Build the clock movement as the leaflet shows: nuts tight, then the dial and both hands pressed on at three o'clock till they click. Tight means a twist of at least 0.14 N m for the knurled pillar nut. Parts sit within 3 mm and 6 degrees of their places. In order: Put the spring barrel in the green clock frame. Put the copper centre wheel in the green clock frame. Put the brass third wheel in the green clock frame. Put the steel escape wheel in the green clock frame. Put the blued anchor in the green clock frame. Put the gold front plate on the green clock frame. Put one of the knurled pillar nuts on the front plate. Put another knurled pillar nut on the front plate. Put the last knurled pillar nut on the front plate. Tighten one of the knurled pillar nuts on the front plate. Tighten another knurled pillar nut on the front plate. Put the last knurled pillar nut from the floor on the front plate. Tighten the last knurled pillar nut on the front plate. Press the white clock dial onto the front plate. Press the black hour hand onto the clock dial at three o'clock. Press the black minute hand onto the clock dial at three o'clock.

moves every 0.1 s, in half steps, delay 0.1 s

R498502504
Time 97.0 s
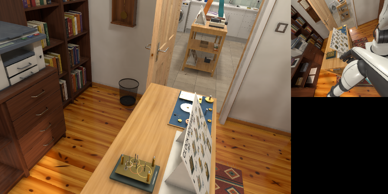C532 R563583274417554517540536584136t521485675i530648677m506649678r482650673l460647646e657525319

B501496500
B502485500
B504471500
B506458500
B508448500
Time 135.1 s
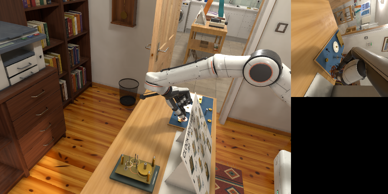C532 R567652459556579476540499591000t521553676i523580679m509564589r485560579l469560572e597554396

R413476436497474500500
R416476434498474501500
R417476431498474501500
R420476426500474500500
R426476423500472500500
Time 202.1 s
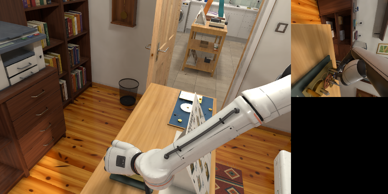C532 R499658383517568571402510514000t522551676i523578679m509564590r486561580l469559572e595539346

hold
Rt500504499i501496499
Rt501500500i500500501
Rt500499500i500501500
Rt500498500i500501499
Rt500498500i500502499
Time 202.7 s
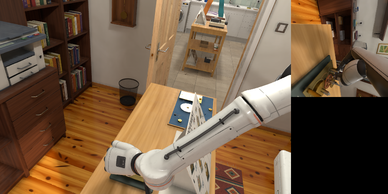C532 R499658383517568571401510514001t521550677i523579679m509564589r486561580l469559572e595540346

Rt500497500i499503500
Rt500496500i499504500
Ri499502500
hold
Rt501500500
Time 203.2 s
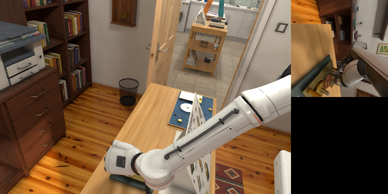C532 R499658383517568571401510514007t521545676i522583679m509564589r486561580l469559572e595539347

Rt501501500i500503500m500498504r501498503l500499502
Rt500503500i500502500m500499505r501496505l499499505
R497490502
R497468502m499500503r500498504l500500504
R500450503m500501505l501500502
R500446503m500502505r499498504l501500502
R500460503m500502505r499500503l501500502
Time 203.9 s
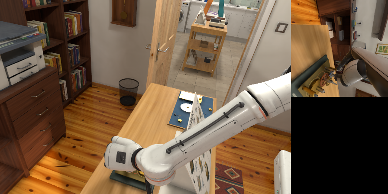C532 R499651383517568571401510513004t521548676i522585679m509563596r487557586l468558578e597536347

R498484501m500500503r500500503l500500502
Rm500500503r500500503l500500502
R497504502m500499502r500500503l500500502
R498502504m500499502r500500503
Rl501499502
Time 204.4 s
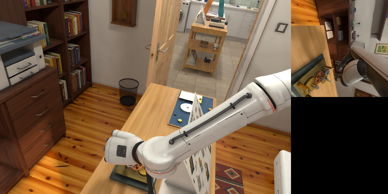C532 R499646383517568571401510514005t521548677i522585679m509564602r486556591l469558581e600533347

Rm500499502r500501502
hold
Rl500499501
R498512501m500499501
R498530501
R498544501l501499501
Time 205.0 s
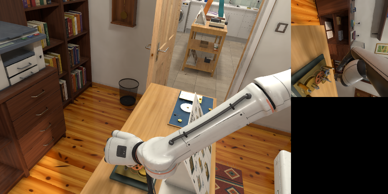C532 R499647383517568571401510514004t521548677i522585679m509562605r486557594l469556584e599533347

R500548503
R498540501
R497528502
R497518502
R500514503
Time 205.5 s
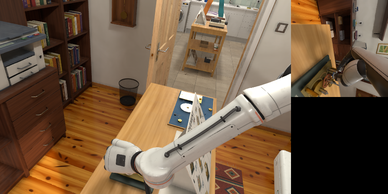C532 R499657383517568571402510514004t521548677i522585679m509562605r486557594l470555584e595539347

hold
hold
hold
Rt500505500i500494500
hold
Ri501493500
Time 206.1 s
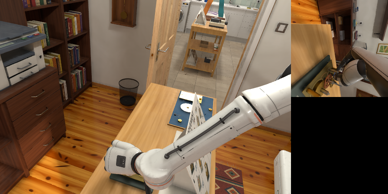C532 R499658383517568571401510514000t521550677i522582679m509562605r486557594l470555584e595539347

Rt500499500i501495500
Rt500504499i501495498r500500499l500500499
Rt501508498i501492497m500500496r500500496l500501497
Rt501510497l501501496
Rt501510497i501492497m500500495r500500496l501501496
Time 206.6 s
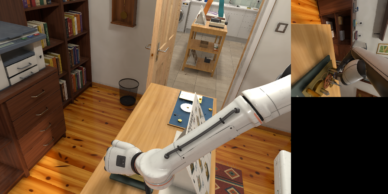C532 R499658383517568571401510514000t521551677i523579678m509562603r486557592l470556582e595539347

Rm500500495r500500496l501501496
Rt501508498r500500496
Rm500500496r500501496l500501497
Rm500500496r500501496l500501497
hold
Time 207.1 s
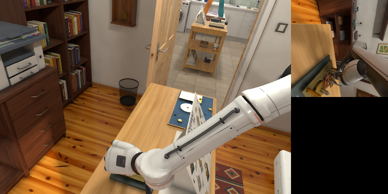C532 R499658383517568571401510514000t521552677i523579678m509562596r486558586l470558577e595539347

R500502503500488500500m500500496r499501496l500501497
R502500503500464500500m500500496l500501497
R506502501500460500500
R503506500498478501500i501493498m500501497r500502498
R498510501
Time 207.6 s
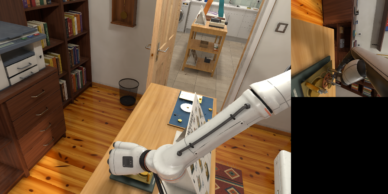C532 R499657383501568573401510492000t521551677i523578678m509562591r486558581l469559573e599534349

R498508504
R500506503m500501499r499502499
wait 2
Rt501507498i501494498
Rt500502499i500498499r500499500
Rt500499500i500501500
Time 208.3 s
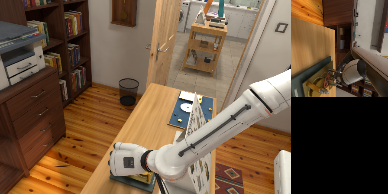C532 R499658383500568573401510491000t521551677i523579678m510564589r485561580l469559573e599534349

Rt500499500i500501500
Rt500498500i500502500
Rt500498500i499502500r500501500
Rt500496500i499504500
Rt500498500i499505500m500499502r500500502l500499502
Rt501500500m500498507r500500505l501498505
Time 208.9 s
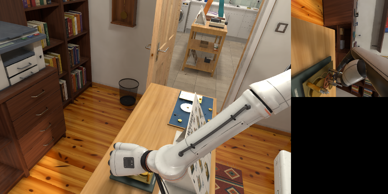C532 R499658383501568573401510491005t521547677i522582678m510564589r486561580l469559573e599534349

Ri500502500m499498510r500499506l500498504
Rm499499505r500495506l501498508
Rt500501500m500497506r500497506
R498498501m500498505r500499506l501499506
R498478501r500501505
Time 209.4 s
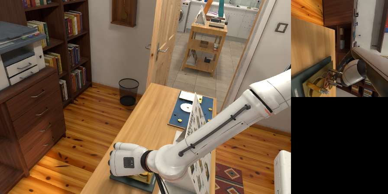C532 R499658383501568573401510491004t522548677i522585678m509560599r486557589l469556582e599534349

R497456502m500501503r500500503
R497446502m500501502r500500502
R500452503m500501502l500500501
R500472503m500501502
hold
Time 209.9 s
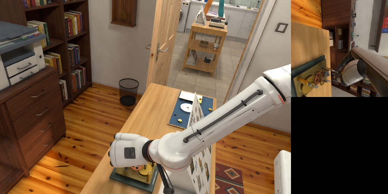C532 R499646383500568573401509491003t521548677i522585678m509561604r486557594l470555585e604528350

hold
hold
hold
R501488517499504498500
R503476536496510498500
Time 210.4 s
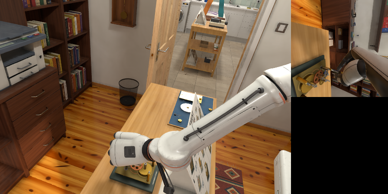C532 R499646383501568573401510492004t521548677i522585678m509561605r486557594l469555585e605527350

R507472566492518499500
R511478588490524500500
R517482602488526502500
R521484606488528502500
R525486605488530502500
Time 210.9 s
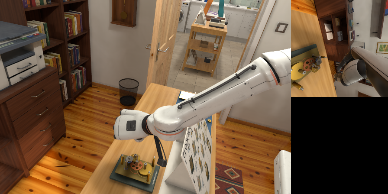C532 R504639404515574565401510511004t521548677i522585678m509561605r486557594l469555585e607525357

R530490602488532504500
R539492600488532504500
R544494600488532504500
R550496598489532506500
R555498597489534506500
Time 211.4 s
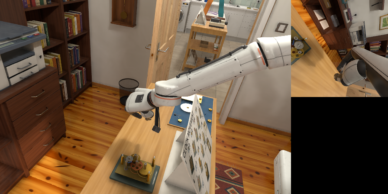C532 R516636430529582549408509539004t521548677i522585678m509561605r486557594l469555585e610524369

R557498590491532507500
R561500589491532507500
R566500588491534507500
R567502587493534508500
R567504584495532509500
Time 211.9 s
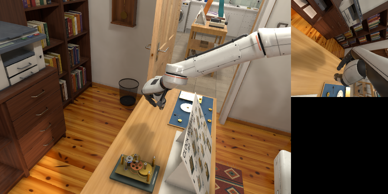C532 R534636454535589529425508565004t521548677i522585678m509561605r486557594l469555585e616522379

R567506584493534511500
R569506586493534511500
R570508585495534509500
R569508583496532511500
R570510585497532512500
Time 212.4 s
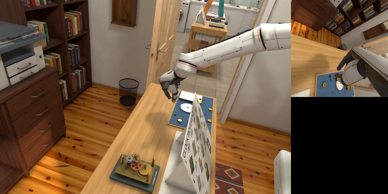C532 R554637475531594512449506586004t521548677i522585678m509561605r486557594l469555585e622522388

R567512584499534511500
R566512583499534511500
R566514583499534511500
R566516586502532512500
R563520585502532512500
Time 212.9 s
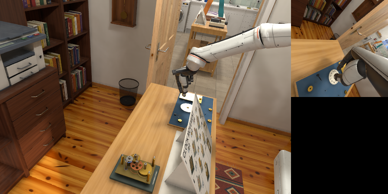C532 R573640498521598500479505598004t521548677i522585678m509561605r486557594l469555585e627524399

R562520584504532512500
R563522585504534512500
R560526585504534512500
R557532585506532511500
R555540582507532509500
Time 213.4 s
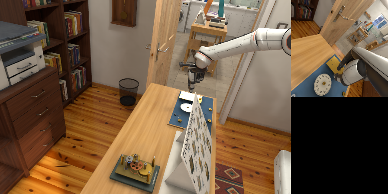C532 R590646521508600497510503599004t521548677i522585678m509561605r486557594l469555585e631532412

R550548575507530509500
R542556566506526508500
R528556544507516505500
R510548522506508501500
R501526507
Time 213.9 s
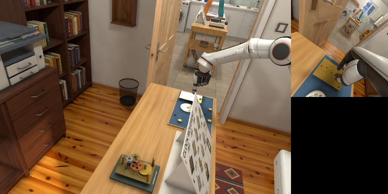C532 R602659537500600499532501595004t521548677i522585678m509561605r486557594l469556585e633546424

R496510501
hold
hold
hold
hold
R494502499
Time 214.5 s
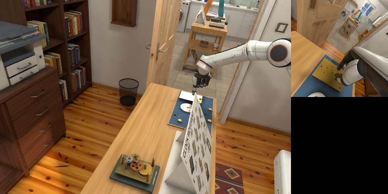C532 R602661538501600500532500595004t521548677i522585678m509561605r486557594l469556585e633548425

hold
R496502498
hold
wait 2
Rt500498500i500503501m499500501
Rt499485502i500519503m499502513
